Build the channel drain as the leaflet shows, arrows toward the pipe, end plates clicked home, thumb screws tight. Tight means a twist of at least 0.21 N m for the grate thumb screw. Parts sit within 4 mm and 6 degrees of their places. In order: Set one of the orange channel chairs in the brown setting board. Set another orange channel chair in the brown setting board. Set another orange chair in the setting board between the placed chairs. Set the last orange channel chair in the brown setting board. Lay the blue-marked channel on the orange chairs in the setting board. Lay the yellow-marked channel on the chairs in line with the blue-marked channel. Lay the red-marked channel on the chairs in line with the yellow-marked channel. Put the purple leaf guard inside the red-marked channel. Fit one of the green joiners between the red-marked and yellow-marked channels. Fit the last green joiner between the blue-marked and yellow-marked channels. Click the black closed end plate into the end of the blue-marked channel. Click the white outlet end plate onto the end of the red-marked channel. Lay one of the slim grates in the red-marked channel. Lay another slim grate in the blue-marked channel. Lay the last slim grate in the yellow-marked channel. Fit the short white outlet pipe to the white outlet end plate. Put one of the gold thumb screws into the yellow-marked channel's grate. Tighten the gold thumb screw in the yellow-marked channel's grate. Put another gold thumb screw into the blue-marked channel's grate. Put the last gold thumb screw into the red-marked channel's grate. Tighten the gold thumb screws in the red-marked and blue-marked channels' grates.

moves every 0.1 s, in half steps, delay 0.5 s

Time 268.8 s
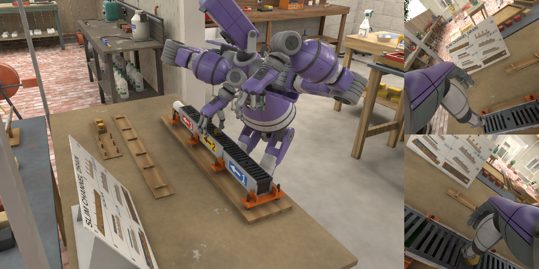C529 R507649527499600500408499460050t503506623i523571625m506571625r490541566e469587578 L536606477500600500580500560071t515496625i524410625m506410626r490460566e618597505

R522492527t502503500
R511496513
hold
hold
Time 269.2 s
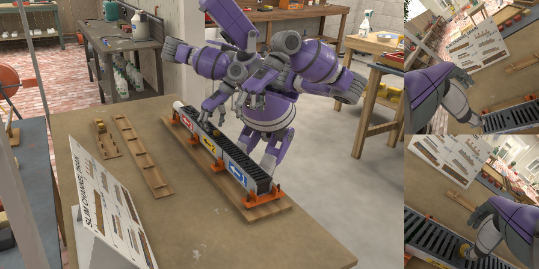C529 R509643529499600500409499459039t512517624i523571625m506571625r490541566e470583579 L536606477500600500580500560071t515496625i524410625m506410626r490460566e618597505

hold
hold
R498510498500466500500e484474525
R496520496500430498500e461480543
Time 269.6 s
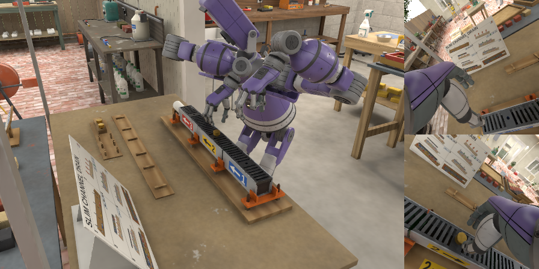C529 R512642534499600500409499459034t515522625i523571625m506571625r490541566e471583579 L536606477500600500580500560071t515496625i524410625m506410626r490460566e618597505

R496524498500416498500e437520544
R498524500500416498500e431540545
R500522500500412500500e431538552
R500520502500412500500e437538556
R500518502500414500500e443538556
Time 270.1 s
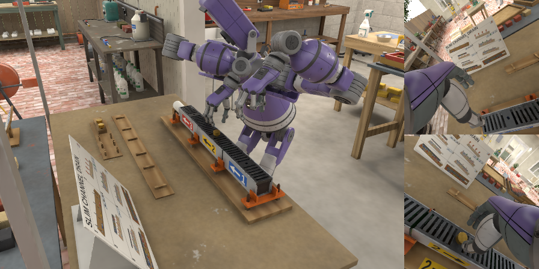C529 R512643533499600500417499444034t515522625i523571625m506571625r490541566e467580584 L536606477500600500580500560071t515496625i524410625m506410626r490460566e618597505

R500518500500416498500e451536553
R500516500500416498500e465530544
R500514500500414500500
R498510500500414500500
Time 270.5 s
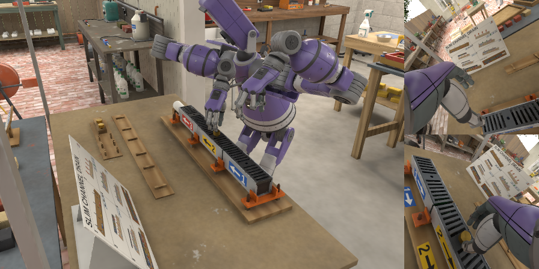C529 R512648533500600500467500406034t515522625i523571625m506571625r490541566e453588594 L536606477500600500580500560071t515496625i524410625m506410626r490460566e618597505

R498508500500420498500
R500502498498448498500
hold
hold
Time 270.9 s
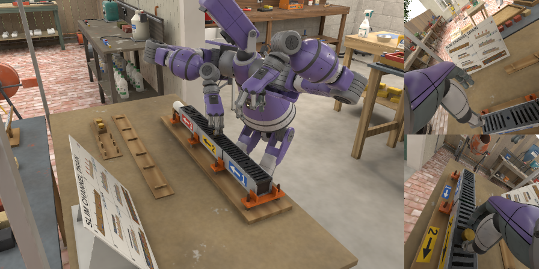C529 R512651534499600500529500404034t515522625i523571625m506571625r490541566e445594603 L536607477500600500580500560071t515496625i524410625m506410626r490460566e618597505

hold
R498502500t500505500i500495500m500495500
R498502500502502502500
R500502500502514500500t500505500i500495500m500495500
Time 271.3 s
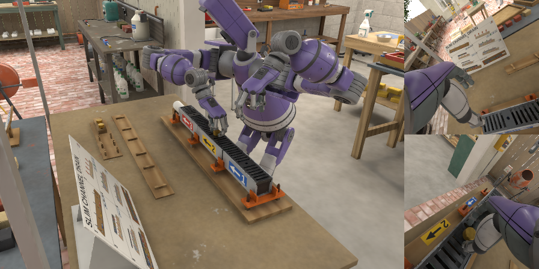C529 R512653533500600499569499428034t515522625i523571625m506571625r490541566e443600604 L536606477500600500580500560071t515496625i524410625m506410626r490460566e618597505

R500500500500528500500t500505500i500495500m500495500
R500500500500538500500t500501500i500495500m500495500
R500500500500540500500i500494500m500495500
R500500500500526500500t501509498i500496499m500496499r500500499e506482498
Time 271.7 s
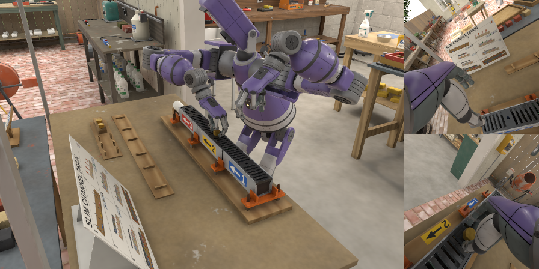C529 R512653534500600500569500428030t515524625i523569626m506569625r490541566e443600604 L536606477500600500580500560071t515496625i524410625m506410626r490460566e618597505

R500500500500510500500t503526491i498490496m499490495r500500497
Rt506540483i497484493m499483491
Rt507542480i497481492m499481490r500500497
R500500498500504500500i497480492m499480490r500500497
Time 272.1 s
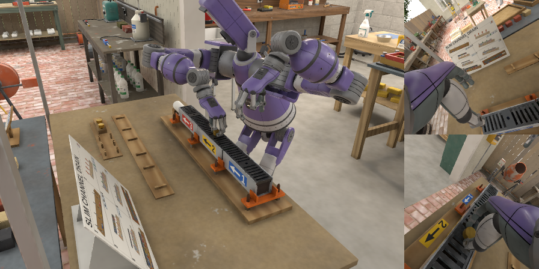C529 R512653533500600500552500415023t514526625i524564626m506564626r490541566e444596604 L536606477500600500580500560071t515496625i524410625m506410626r490460566e618597505

R500500498500520500500
R500500500500534500500r500500497
R500500500500526500500
Rr500501497
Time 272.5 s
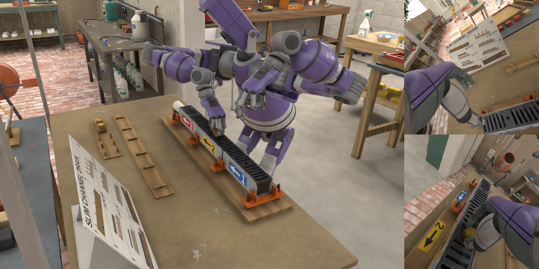C529 R512653534500600500545500411018t514529624i524562625m506563625r490541564e444595604 L536606477500600500580500560071t515496625i524410625m506410626r490460566e618597505

hold
hold
R498500498500512502500t511540480r500501498
R498500498500522502500
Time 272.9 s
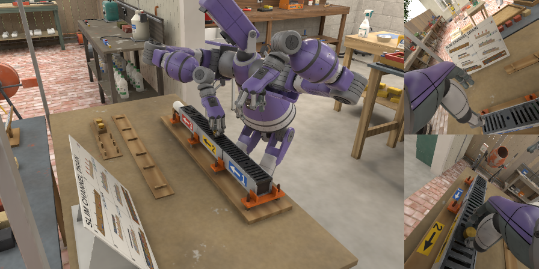C529 R512653534500600500531500405017t511530624i525561625m506563625r490541560e445594602 L536606477500600500580500560071t515496625i524410625m506410626r490460566e618597505

R498500498500518500500
hold
R498500500t513540480m500479489r500501499
hold
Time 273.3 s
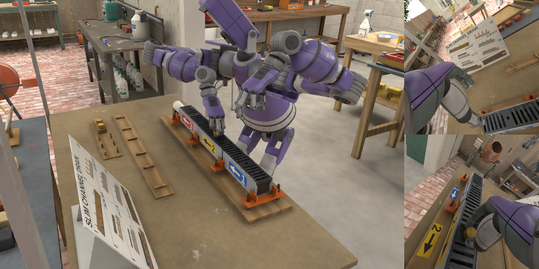C529 R512653534500600500528500404017t511530624i525561625m506564625r490542558e445593602 L536606477500600500580500560071t515496625i524410625m506410626r490460566e618597505

R498500500500502500500
R500500500500512500500
R500500500500520500500t513541480i494481492m495478489
R500500500500516500500
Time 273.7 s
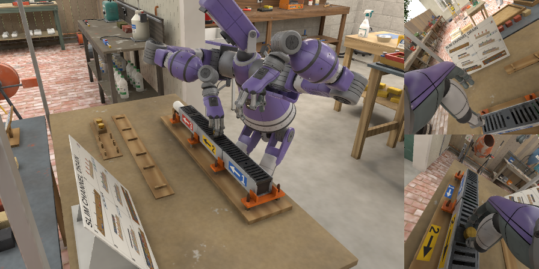C529 R512653533500600500519500402017t510530624i525561625m505564625r490542556e446593601 L536606477500600500580500560071t515496625i524410625m506410626r490460566e618597505

hold
Rt517541479
hold
R498500500502504502500
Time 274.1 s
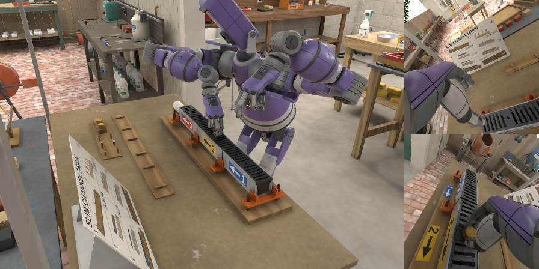C529 R512653533500600500513500401017t511530624i526560625m510564625r490543555e447593600 L536606477500600500580500560071t515496625i524410625m506410626r490460566e618597505

R500500500502520502500e513486485
R500500500500536500500t518541479i498479491
R498500500500528500500
R498500500
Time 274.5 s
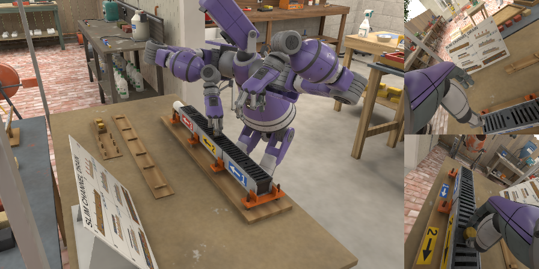C529 R512653533500600500509500400018t510530624i523562625m509564625r490543555e447593600 L536606477500600500580500560071t515496625i524410625m506410626r490460566e618597505

Rt520541478i494480491m496477488
R502500500500502500500
Rt520541478i494479491m498479489
Rm502484492
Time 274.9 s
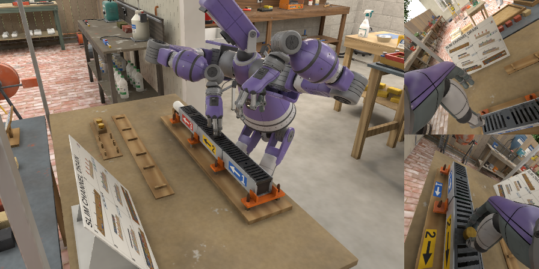C529 R512653533500600500492500400017t509530624i526561625m509564625r490543555e449591597 L536606477500600500580500560071t515496625i524410625m506410626r490460566e618597505

R500500500500504500500
R500500500500508500500i496477490m504486493
R502500500500512500500
hold
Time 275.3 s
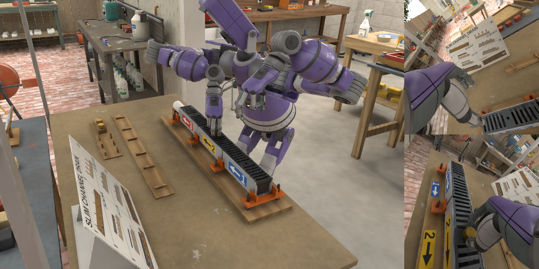C529 R512653533500600500492500400015t510530624i524562625m502559624r490543555e449591596 L536606477500600500580500560071t515496625i524410625m506410626r490460566e618597505

hold
hold
R506500498t513532486i500481493m499490494
Rt505511497i501493498m500496498
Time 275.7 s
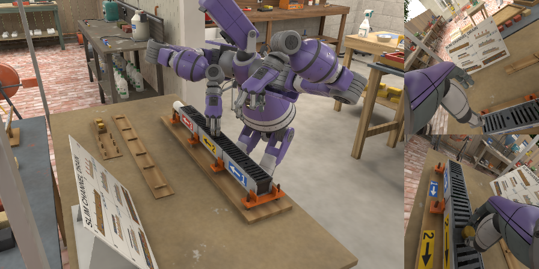C529 R511653534500600500488500401016t514530624i520564626m506558624r490543555e450591596 L536606477500600500580500560071t515496625i524410625m506410626r490460566e618597505

R506498498500502500500t500499500i500501500m500501500
R506492498t500499500i499501500m500502500
R506476500t501499500i499502500m500502500
R498458502500504500500t501499500i499502500m500502500
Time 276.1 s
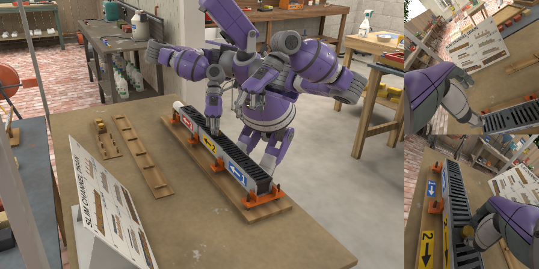C529 R511653534500600500487500401016t514530624i520564626m506558624r490543555e450591596 L536606477500600500580500560071t515496625i524410625m506410626r490460566e618597505

R465460518500518500500t501495500i500505500m500506500r500499502e492468533
R428472537500532500500t501493500i502508500m500510501r500499505
R405484550500538500500i502505500m500509501r500499505
R393492555502540500500i503501500r500499505
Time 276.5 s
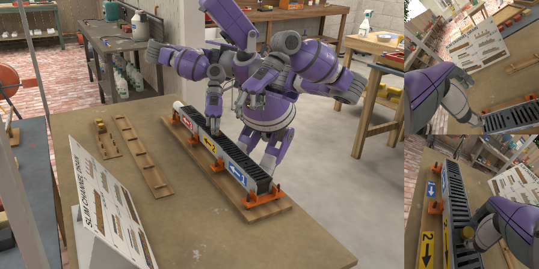C529 R512651533500600500486500401021t513527624i520566626m506561624r490543555e450590596 L536606477500600500580500560071t515496625i524410625m506410626r490460566e618597505

R391498555502538500500m500502500r500499505e464504594
R391502555500536500500t500501500m500501500r500499505e470508598
R389502557500536502500t500501500r500499504e474514600
R387502557502536502500r500499502e480520597
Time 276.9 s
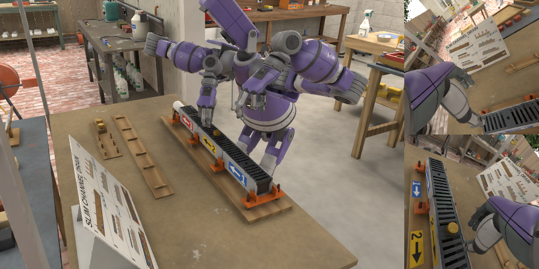C529 R498644540500600500466500406035t515521624i521573626m506570625r490542559e445586607 L536606477500600500580500560071t515496625i524410625m506410626r490460566e618597505

R387504557502534500500e490524593
R389506557500534500500e496526590
R391506555500534502500e499528582
R389506557502534502500e503530576
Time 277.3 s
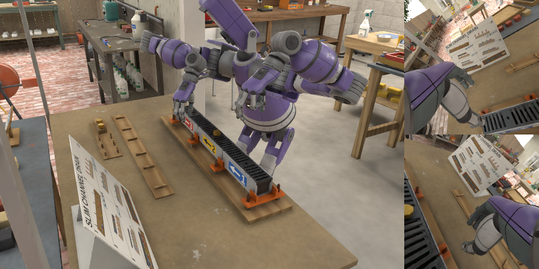C529 R475644552500600500442500419035t515521624i523572626m506572625r490541565e438588628 L536606477500600500580500560071t515496625i524410625m506410626r490460566e618597505

R387508557502534502500e506528570
R389510555500534500500e510522561
R389512555500536500500e511518549
R391510555500534502500
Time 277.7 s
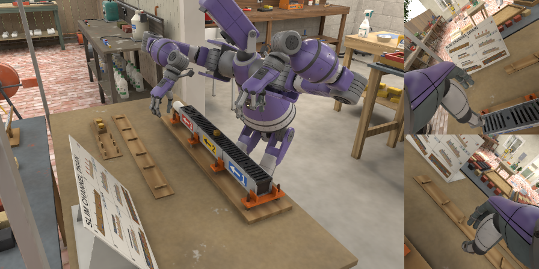C529 R451645564501600500423500436035t515522624i523572626m506572625r490540566e436594648 L536606477500600500580500560071t515496625i524410625m506410626r490460566e618597505

R391510555500534502500
R391512555500534502500
R391516555500536502500
R393518555500536502500e500506502
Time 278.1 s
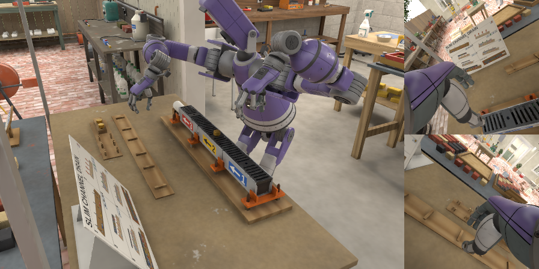C529 R426647576501600500409501458035t515522624i523572626m506572625r490540566e438599662 L536606477500600500580500560071t515496625i524410625m506410626r490460566e618598505

R391520555500536502500e498504496
R395524553500536502500e495502488
R403530548500536502500
R418532539500532502500
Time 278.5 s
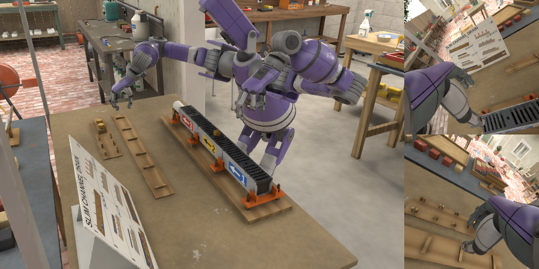C529 R402650588501600500401501483035t515522624i523572626m506572625r490540566e439603667 L536606477500600500580500560071t515496625i524410625m506410626r490460566e617598505

R448532525500524502500
R477528510500514502500
R492516501
R498506498500502500500
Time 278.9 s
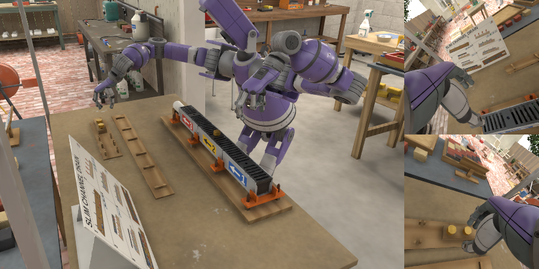C529 R380655600501600500401501510035t515522624i523572626m506572625r490540566e438604665 L536606477500600500580500560071t515496625i524410625m506410626r490460566e618597505

hold
hold
hold
hold
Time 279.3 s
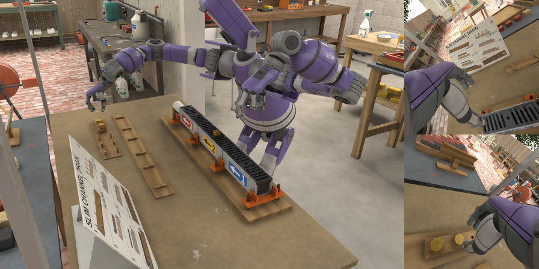C529 R372661603500600500403500522035t515522624i523572626m506572625r490540566e437605662 L536606477500600500580500560071t515496625i524410625m506410626r490460566e618597505

hold
R500500498
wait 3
R500518500
R500538500
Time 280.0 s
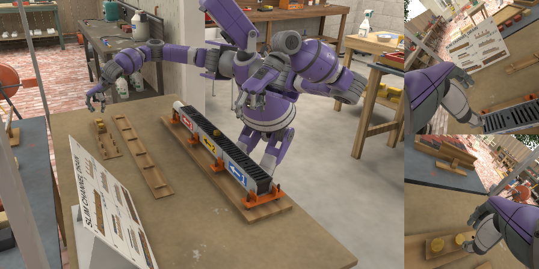C529 R372661603500600500403500523035t515522624i523572626m506572625r490540566e437605661 L536606477500600500580500560071t515496625i524410625m506410626r490460566e618597505

R500546502
R500544502500500502500
R500536500
R500528500e498500494
R500518500
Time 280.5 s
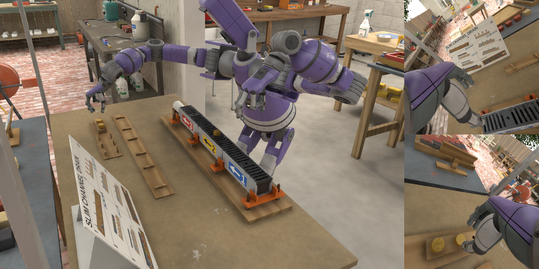C529 R372664603501600500403501523035t515522624i523572626m506572625r490540566e437606661 L536606477500600500580500560071t515496625i524410625m506410626r490460566e618597505

R500510500
hold
R500502500
hold
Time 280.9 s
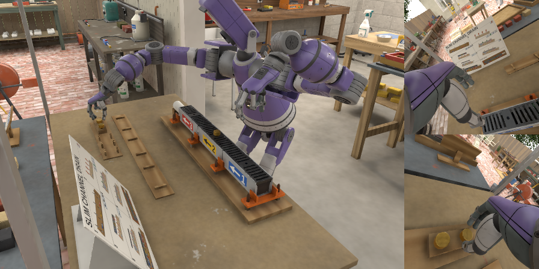C529 R372672603500600500403500523035t515522624i523572626m506572625r490540566e437608660 L536606477500600500580500560071t515496625i524410625m506410626r490460566e618597505

hold
Rt500502500i501496499m500498500
Rt500504500i501494499m500495500
Rt500504500i500494500
